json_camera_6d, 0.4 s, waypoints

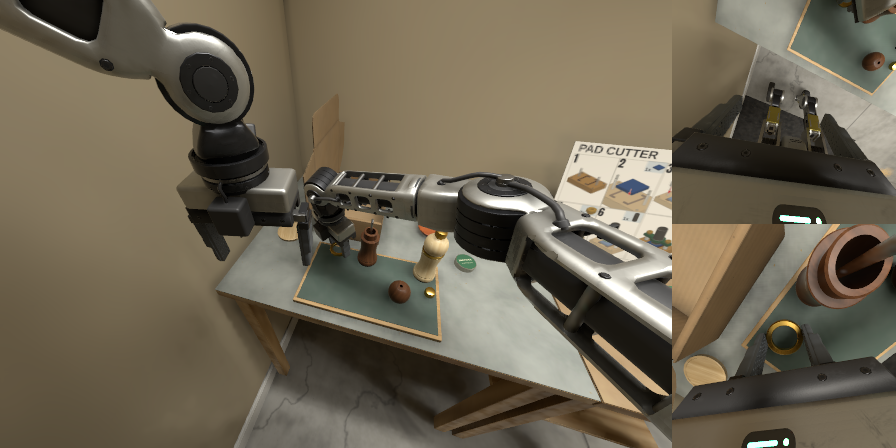R 9 59 603, 17 64 75, 59 54 -59, 49. L -101 40 313, 0 74 67, 100 5 -5, 110. Base. Camera 508, 0 -74 -67
{"right": {"position": [0.009, 0.059, 0.603], "rotation": [0.789, -0.542, 0.288, 0.592, 0.544, -0.595], "gripper": 0.049}, "left": {"position": [-0.101, 0.040, 0.313], "rotation": [0.070, -0.673, 0.736, 0.998, 0.047, -0.052], "gripper": 0.110}, "base": [0.000, 0.000, 0.000]}

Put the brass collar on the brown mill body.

{"right": {"position": [0.027, -0.027, 0.521], "rotation": [0.790, -0.541, 0.288, 0.590, 0.544, -0.597], "gripper": 0.039}, "left": {"position": [-0.101, 0.040, 0.313], "rotation": [0.070, -0.673, 0.736, 0.998, 0.047, -0.052], "gripper": 0.110}, "base": [0.000, 0.000, 0.000]}
